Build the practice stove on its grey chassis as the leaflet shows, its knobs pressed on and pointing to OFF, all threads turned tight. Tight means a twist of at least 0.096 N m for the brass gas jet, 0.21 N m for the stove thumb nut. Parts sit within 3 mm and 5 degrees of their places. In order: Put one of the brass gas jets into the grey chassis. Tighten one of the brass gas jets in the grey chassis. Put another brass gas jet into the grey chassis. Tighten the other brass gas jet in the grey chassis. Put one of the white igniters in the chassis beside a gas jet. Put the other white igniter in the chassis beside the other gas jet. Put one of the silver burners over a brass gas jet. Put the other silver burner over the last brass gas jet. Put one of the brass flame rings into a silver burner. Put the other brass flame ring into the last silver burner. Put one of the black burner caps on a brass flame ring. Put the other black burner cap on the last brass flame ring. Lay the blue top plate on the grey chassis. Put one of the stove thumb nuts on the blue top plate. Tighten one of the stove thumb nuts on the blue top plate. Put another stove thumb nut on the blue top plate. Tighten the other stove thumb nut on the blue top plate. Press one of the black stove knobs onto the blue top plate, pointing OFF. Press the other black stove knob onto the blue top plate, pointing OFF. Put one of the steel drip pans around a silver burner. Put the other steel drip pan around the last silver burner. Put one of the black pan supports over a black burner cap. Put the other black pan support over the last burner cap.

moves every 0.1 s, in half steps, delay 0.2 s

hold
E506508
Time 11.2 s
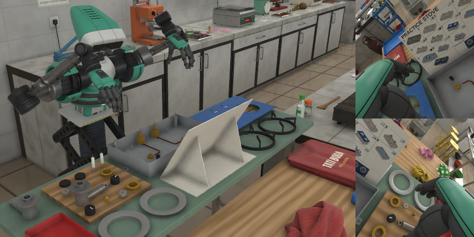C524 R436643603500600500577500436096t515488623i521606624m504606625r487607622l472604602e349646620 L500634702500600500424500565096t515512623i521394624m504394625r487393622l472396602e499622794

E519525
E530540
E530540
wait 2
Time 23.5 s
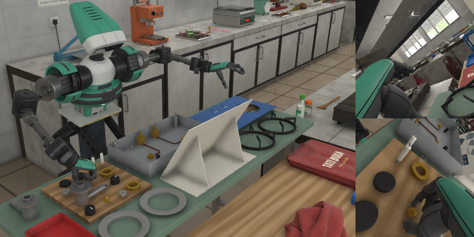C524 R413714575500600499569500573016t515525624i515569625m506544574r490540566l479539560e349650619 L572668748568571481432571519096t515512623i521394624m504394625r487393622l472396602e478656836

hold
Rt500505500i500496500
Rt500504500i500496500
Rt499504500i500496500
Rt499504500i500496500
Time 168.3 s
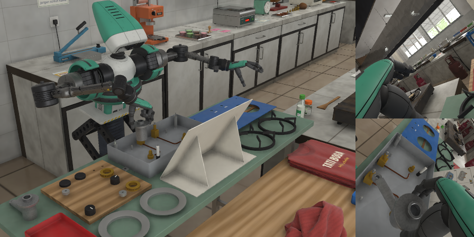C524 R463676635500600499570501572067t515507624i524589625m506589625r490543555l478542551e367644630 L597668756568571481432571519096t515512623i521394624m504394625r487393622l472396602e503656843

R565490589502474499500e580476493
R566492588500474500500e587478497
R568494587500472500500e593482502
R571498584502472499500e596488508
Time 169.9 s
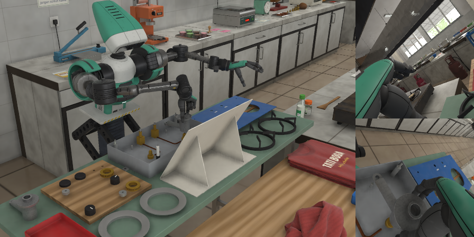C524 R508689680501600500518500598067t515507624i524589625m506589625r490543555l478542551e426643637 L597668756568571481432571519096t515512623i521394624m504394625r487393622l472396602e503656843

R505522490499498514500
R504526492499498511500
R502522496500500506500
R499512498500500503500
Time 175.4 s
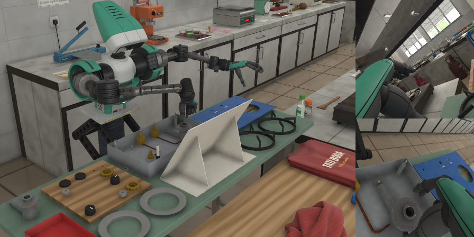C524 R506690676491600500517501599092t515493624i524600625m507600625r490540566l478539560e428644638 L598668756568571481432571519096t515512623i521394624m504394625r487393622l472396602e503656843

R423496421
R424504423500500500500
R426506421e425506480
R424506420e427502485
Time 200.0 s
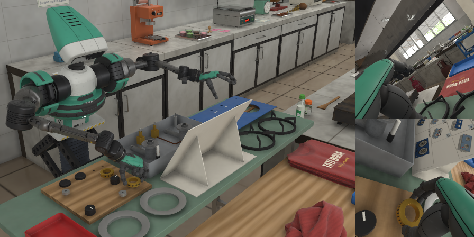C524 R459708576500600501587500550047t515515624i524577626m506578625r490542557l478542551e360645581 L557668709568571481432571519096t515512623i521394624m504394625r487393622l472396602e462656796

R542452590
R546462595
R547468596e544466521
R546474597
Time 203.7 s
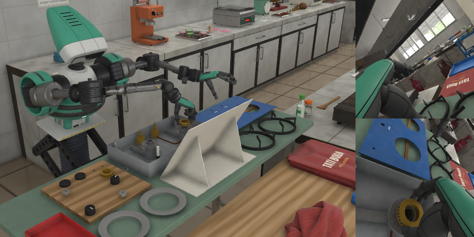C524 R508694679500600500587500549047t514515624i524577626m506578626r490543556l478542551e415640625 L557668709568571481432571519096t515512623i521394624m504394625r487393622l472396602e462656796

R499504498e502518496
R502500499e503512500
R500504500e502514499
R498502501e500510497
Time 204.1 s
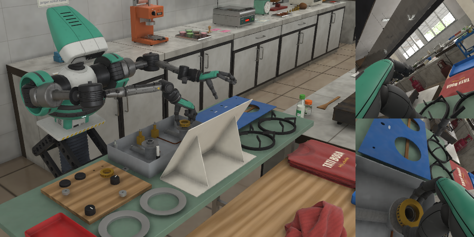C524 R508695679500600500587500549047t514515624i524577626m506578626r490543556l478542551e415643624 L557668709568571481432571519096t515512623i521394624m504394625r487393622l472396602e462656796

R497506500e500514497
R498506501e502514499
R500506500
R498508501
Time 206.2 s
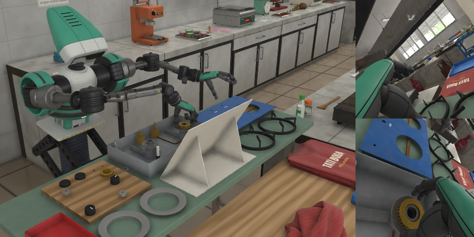C524 R508698679500600500587500549070t515505624i524590626m506590625r490540563l478539557e415647624 L557668709568571481432571519096t515512623i521394624m504394625r487393622l472396602e462657796

hold
Rl500500501
R497492500t500499500i500501500m500501500
R497478500
R499466498t500499500
R499460498
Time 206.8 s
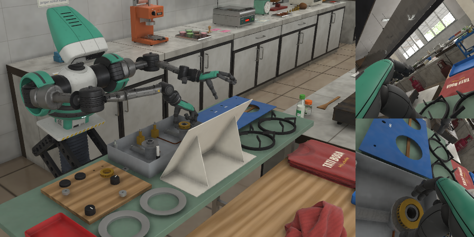C524 R508697679500600500587500549070t515504624i524589626m506590626r490540566l478539559e415647624 L557668709568571481432571519096t515512623i521394624m504394625r487393622l472396602e462657796

R486458486500502500500
R466460466500506500500
R448470445500508500500e457470431
R433484431500508500500e440474417
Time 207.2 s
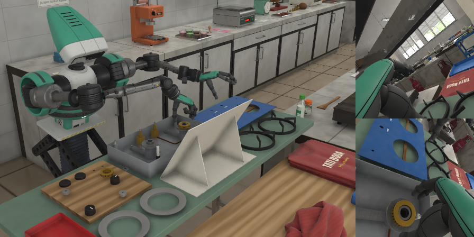C524 R507690678500600499587500549071t515504624i524590626m506590625r490540566l478539560e414644622 L557668709568571481432571519096t515512623i521394624m504394625r487393622l472396602e462657796

R424498423501510502500e433484415
R422506420501510502500e425492417
R423512421500508503500
R423512421500508503500
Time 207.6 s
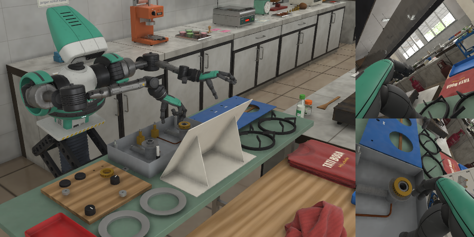C524 R492686663501600500591499542071t515504624i524590626m506590625r490540566l478539560e403639606 L557668709568571481432571519096t515512623i521394624m504394625r487393622l472396602e462656796

R421514423500510503500
R422514420500510503500e408504444
R423514421500508503500e407506453
R423514421500508500500e403510459
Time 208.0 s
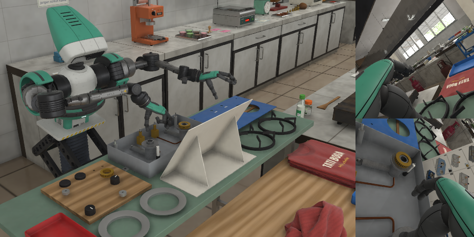C524 R476688646501600500593499536071t515504624i524590626m506590625r490540566l478539560e385639591 L557668709568571481432571519096t515512623i521394624m504394625r487393622l472396602e462656796

R423514421500510500500e398512466
R423514421500510503500e400512475
R423514421500510503500e399514483
R423514421498508501500e397520490
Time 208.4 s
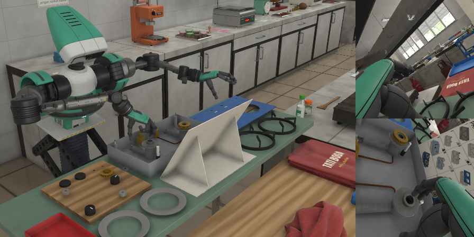C524 R462691632501600500595499530071t515504624i524590626m506590625r490540566l478539560e365641582 L557668709568571481432571519096t515512623i521394624m504394625r487393622l472396602e462656796

R421516423498508501500e397518499
R421520423500510503500
R427522426501510502500
R431532430501508502500
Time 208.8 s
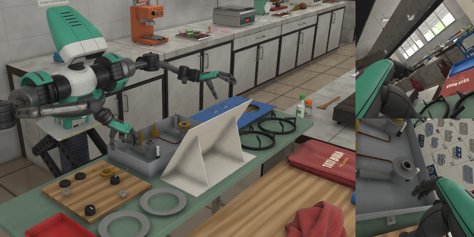C524 R443695614501600500597499523071t515504624i524590626m506590625r490540566l478539560e343645580 L557668709568571481432571519096t515512623i521394624m504394625r487393622l472396602e462656796

R445538444498506501500
R465540464498506501500
R483532483
hold
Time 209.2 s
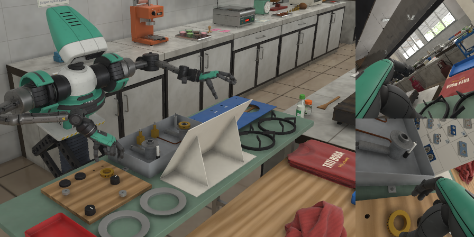C524 R431700601501600500598499518071t515504624i524590626m506590625r490540566l478539560e324650583 L556668709568571481432571519096t515512623i521394624m504394625r487393622l472396602e462656796

R499502498
hold
hold
R500516500
R501532502501500502500
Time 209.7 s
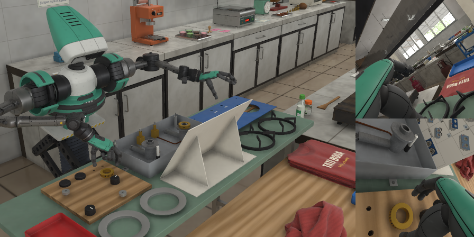C524 R429705599500600500599500516071t515504624i524590626m506590625r490540566l478539560e322651584 L557668709568571481432571519096t515512623i521394624m504394625r487393622l472396602e462656796

R501536502
R500530500
R498526501
R498524501
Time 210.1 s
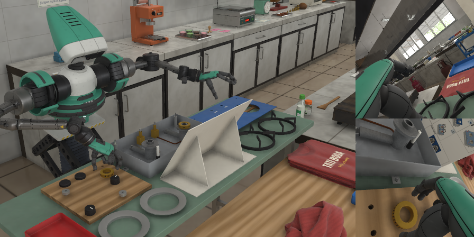C524 R429710599499600500599501516071t515504624i524590626m506590625r490540566l478539560e323652584 L557668709568571481432571519096t515512623i521394624m504394625r487393622l472396602e462656796

R500514500
hold
R500500500
hold
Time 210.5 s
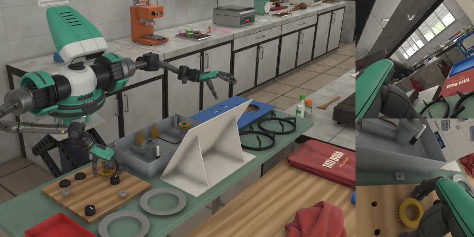C524 R429714599499600500599501516071t515504624i524590626m506590625r490540566l478539560e323653583 L557668709568571481432571519096t515512623i521394624m504394625r487393622l472396602e462656796

Rt500503500i500498500m500497500
Rt500505500i500496500m500495500
Rm500495500
Rt500504500i500496500m500495500
Rt500504500i500496500m500495500
Rt500504500i500496500m500495500
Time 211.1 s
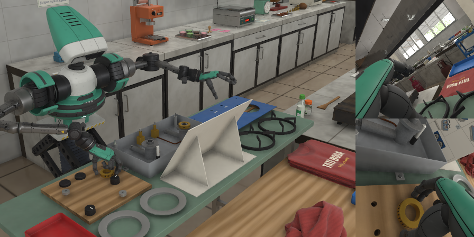C524 R429715599500600500599500516064t515508624i524587626m506586625r490540566l478539560e323653583 L557668709568571481432571519096t515512623i521394624m504394625r487393622l472396602e462656796

Rt500504500i500496500m500495500
Rt500504500i500495500m500495500
Rt500504500i500495500m500500499
Rt500499500i500495500m500501500
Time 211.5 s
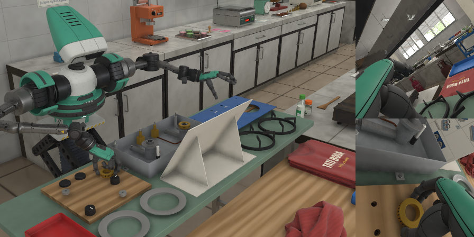C524 R429715599500600500599500516054t515512624i524582626m506580626r490540566l478539560e323653583 L557668709568571481432571519096t515512623i521394624m504394625r487393622l472396602e462656796

Ri500494500
Rt500504500i499498500m500497500
Rt501511499i499497499m500495499r500500498l501500498
Rt501517498i499495499m500493498r500500497
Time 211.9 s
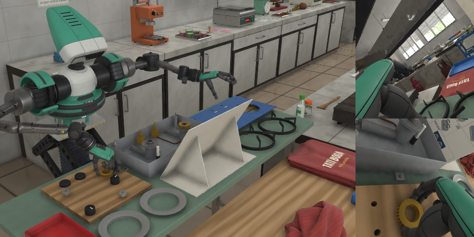C524 R429714599500600500599500516051t515512624i524576626m506580625r490540566l478539560e323653583 L557668709568571481432571519096t515512623i521394624m504394625r487393622l472396602e462656796

Rr500500497l501500497
Rt501515498i500492499m500492499r500500497
Rr500500497l501500497
Rr500500497
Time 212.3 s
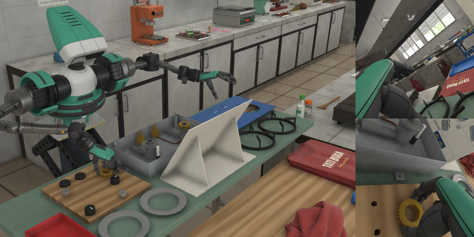C524 R429715599499600500599500516047t515515624i524577625m506578625r490540563l479539557e323653583 L557668709568571481432571519096t515512623i521394624m504394625r487393622l472396602e462656796

Ri499492499r500500497l500500498
Rm500493498r500501497l500500498
hold
Rr500501498l500501498
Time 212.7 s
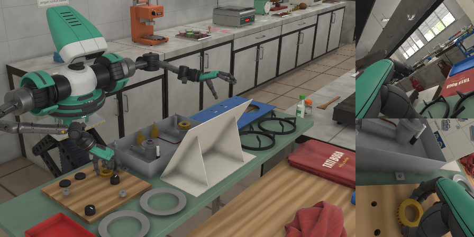C524 R429715599500600500599500516047t515515624i524576626m506578625r490540560l479539554e323653583 L557668709568571481432571519096t515512623i521394624m504394625r487393622l472396602e462656796

hold
R500496500
R500484500r499501499l500501499
R504466502
R514450514e512482495
R529440528t501516498r500502499l500501500
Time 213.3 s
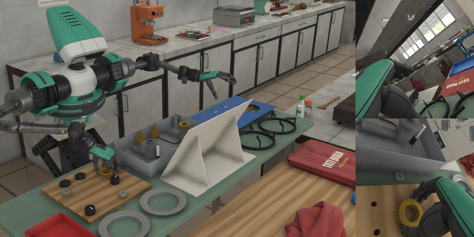C524 R429713599499600500599501516047t515515624i524576626m506578625r490541557l478540551e323653583 L557668709568571481432571519096t515512623i521394624m504394625r487393622l472396602e462656796

R549436542
R562438555
R570444561
R573450564e593468492
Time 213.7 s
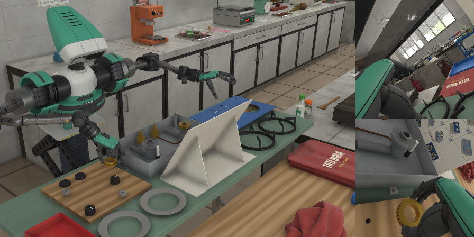C524 R433704603500600500599500516047t515515625i524576626m506577625r490543556l478542551e329649582 L556668709568571481432571519096t515512623i521394624m504394625r487393622l472396602e462657796

R574454566500500497500e594468499
R575458567e595468506
R575464567e594474512
R575470567e596472521
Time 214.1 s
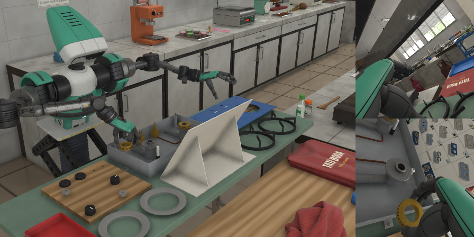C524 R450692617499600500599501516047t515515625i524576626m506578625r490543556l478542551e348643580 L557668709568571481432571519096t515512623i521394624m504394625r487393622l472396602e462656796

R569486562
R559504555
R537522534
R514532514500498497500
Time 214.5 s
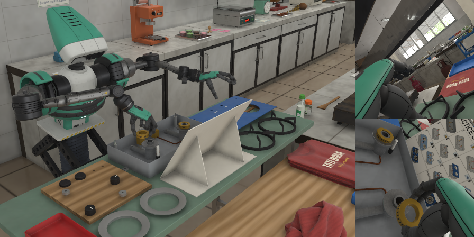C524 R466686631500600500599500516047t515515625i524576626m506578625r490543556l478542551e368638584 L557668709568571481432571519096t515512623i521394624m504394625r487393622l472396602e462657796

R501524502
hold
R500498500500500500500
R498498501
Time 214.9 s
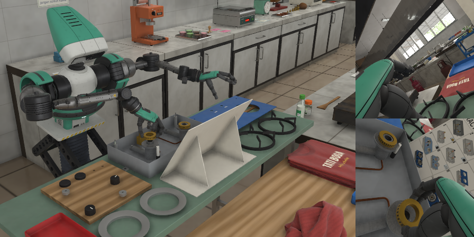C524 R471691636500600500599500517047t515515625i524576626m506578625r490543556l478542551e375640586 L557668709568571481432571519096t515512623i521394624m504394625r487393622l472396602e462657796

hold
R499506498
R499512498
R500510500
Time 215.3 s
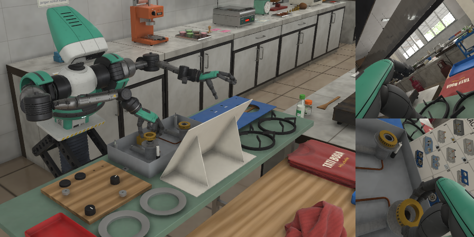C524 R471691636500600500598500517047t515515625i524576626m506578625r490543556l478542551e375640586 L557668709568571481432571519096t515512623i521394624m504394625r487393622l472396602e462657796

hold
hold
hold
R499502498
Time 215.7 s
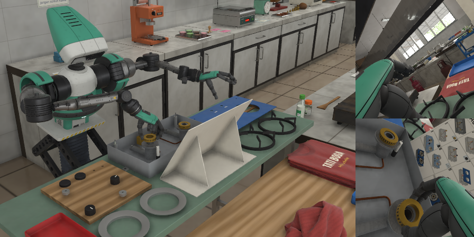C524 R471693636500600500598500517047t515515625i524576626m506578625r490543556l478542551e375641585 L557668709568571481432571519096t515512623i521394624m504394625r487393622l472396602e462657796

R499506498
R500506500
R501504502
R498504501
hold
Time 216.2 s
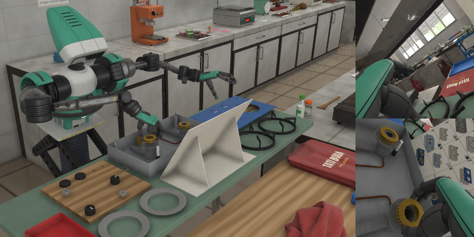C524 R471694636500600500598500517047t515515625i524576626m506578625r490543556l478542551e375641585 L557668709568571481432571519096t515512623i521394624m504394625r487393622l472396602e462657796

R497502500
R502502499
R500504500
R498504501
